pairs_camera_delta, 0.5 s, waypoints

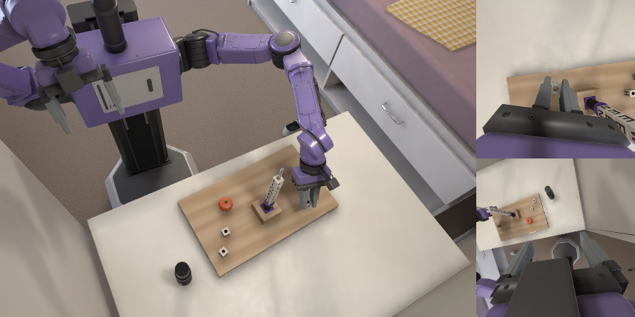R -281 -83 678, 17 73 66, -90 38 -19, 94. L 202 128 1010, 3 82 57, -97 17 -19, 20. Base. Camera 1042, 8 -49 -87

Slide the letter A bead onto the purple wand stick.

R: position x=+0 y=+0 z=+0 | L: position x=-46 y=-104 z=-180 rotation rx=+1.4 ry=-6.8 rz=-11.9 grip=-20 | base forward=+0 left=+0 turn_left=+0.0
